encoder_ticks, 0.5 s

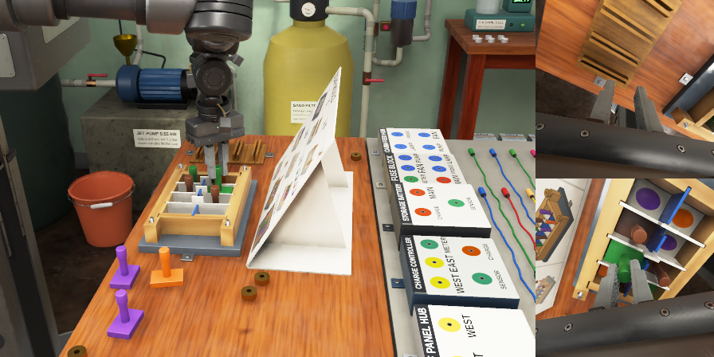R joints 86 1 -113 103 -69 -8 70, 411 -25 100, 0 -1 -100, -85 -52 1, 16. L joints 93 36 -123 130 -63 -18 10, 371 251 121, 0 0 -100, 18 -98 0, 27. Torso joints 825. Base. Camera 507 -1091 624, 1 89 -45, 100 -2 -2
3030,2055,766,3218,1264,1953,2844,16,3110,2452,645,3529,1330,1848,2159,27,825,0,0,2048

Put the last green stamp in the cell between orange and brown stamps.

3000,2049,735,3182,1294,1932,2815,7,3106,2452,644,3524,1332,1847,2155,27,827,0,0,2048
